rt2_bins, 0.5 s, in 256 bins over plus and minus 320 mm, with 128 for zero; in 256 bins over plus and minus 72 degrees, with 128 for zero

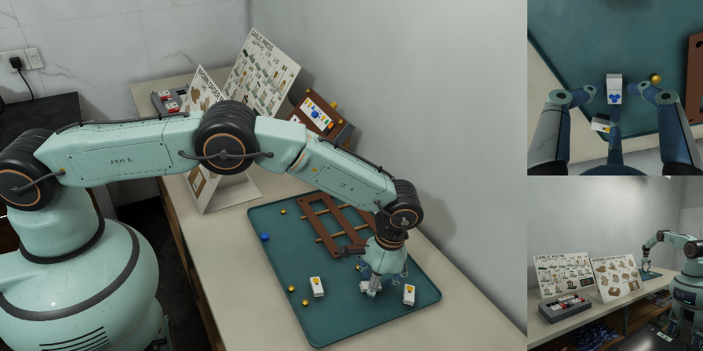R -263 -638 37, 0 0 -100, 68 -73 0, 41, tips 0 -28 146, 24 14 147, -25 14 147. Base. Camera -673 -228 792, 73 -25 -64, -32 -95 0

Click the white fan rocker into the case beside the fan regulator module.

0 128 128 128 128 128 128 214 128 132 128 125 126 128 131 126 128 128 128 128
